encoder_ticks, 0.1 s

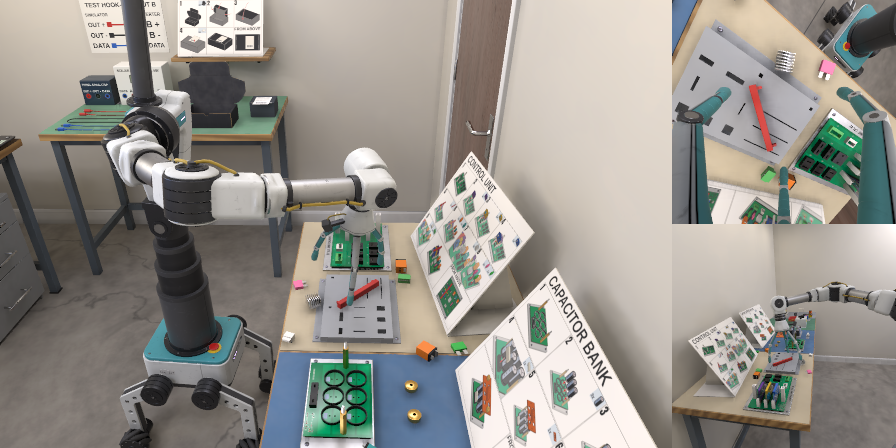R joints 107 52 -109 82 -72 86 110, 564 -262 71, -14 11 -98, -12 98 13, 175, tips 0 -95 200, 82 47 200, -82 47 199. Torso joints 286. Base. Camera 651 -1263 799, -10 86 -51, 99 10 -2
3266,2640,811,2981,1226,3026,3297,175,0,-95,200,82,47,200,-82,47,199,286,0,0,2048

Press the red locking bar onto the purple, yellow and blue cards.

3259,2640,827,2977,1210,3032,3090,167,0,-90,200,78,46,199,-77,44,199,287,0,0,2048
